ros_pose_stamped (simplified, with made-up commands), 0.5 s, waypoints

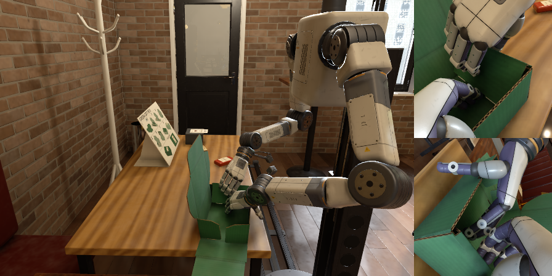R 350 -12 861, 43 -3 -90, 16 99 4, 27, tips 15 24 125, 21 67 125, 4 67 126, -12 67 122, -28 69 109. L 291 71 825, -25 -34 -91, -81 58 1, 96, tips 15 13 123, 21 -106 124, 4 -107 125, -12 -105 122, -29 -104 102. Base. Camera 416 941 1413, 2 -94 -33, -100 -2 0
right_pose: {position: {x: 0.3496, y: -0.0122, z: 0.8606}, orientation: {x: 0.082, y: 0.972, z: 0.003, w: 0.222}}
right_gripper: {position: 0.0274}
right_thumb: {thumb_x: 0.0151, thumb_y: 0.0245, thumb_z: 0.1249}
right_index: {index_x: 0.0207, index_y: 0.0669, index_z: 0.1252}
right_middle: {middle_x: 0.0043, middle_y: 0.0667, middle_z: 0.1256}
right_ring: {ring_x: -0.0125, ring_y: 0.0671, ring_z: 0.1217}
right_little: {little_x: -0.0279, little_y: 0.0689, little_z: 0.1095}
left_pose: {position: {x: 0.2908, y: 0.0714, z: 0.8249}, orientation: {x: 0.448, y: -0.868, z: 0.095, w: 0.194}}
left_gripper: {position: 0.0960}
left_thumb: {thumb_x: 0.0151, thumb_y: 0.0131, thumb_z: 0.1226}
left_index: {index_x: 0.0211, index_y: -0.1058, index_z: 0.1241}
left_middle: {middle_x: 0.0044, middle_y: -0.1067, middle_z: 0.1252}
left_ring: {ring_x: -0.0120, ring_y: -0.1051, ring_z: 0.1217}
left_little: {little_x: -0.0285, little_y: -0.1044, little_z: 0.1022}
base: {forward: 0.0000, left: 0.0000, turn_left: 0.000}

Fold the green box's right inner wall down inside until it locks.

right_pose: {position: {x: 0.3536, y: -0.0121, z: 0.8586}, orientation: {x: 0.083, y: 0.972, z: 0.004, w: 0.219}}
right_gripper: {position: 0.0097}
right_thumb: {thumb_x: 0.0180, thumb_y: 0.0342, thumb_z: 0.1230}
right_index: {index_x: 0.0206, index_y: 0.0654, index_z: 0.1255}
right_ring: {ring_x: -0.0125, ring_y: 0.0672, ring_z: 0.1217}
right_little: {little_x: -0.0279, little_y: 0.0691, little_z: 0.1095}
left_pose: {position: {x: 0.2948, y: 0.0715, z: 0.8229}, orientation: {x: 0.448, y: -0.868, z: 0.095, w: 0.194}}
left_gripper: {position: 0.0947}
left_thumb: {thumb_x: 0.0154, thumb_y: 0.0122, thumb_z: 0.1235}
left_index: {index_x: 0.0212, index_y: -0.1057, index_z: 0.1242}
left_middle: {middle_x: 0.0043, middle_y: -0.1066, middle_z: 0.1252}
left_ring: {ring_x: -0.0197, ring_y: -0.1011, ring_z: 0.1235}
left_little: {little_x: -0.0284, little_y: -0.1046, little_z: 0.1024}
base: {forward: 0.0000, left: 0.0003, turn_left: 0.000}
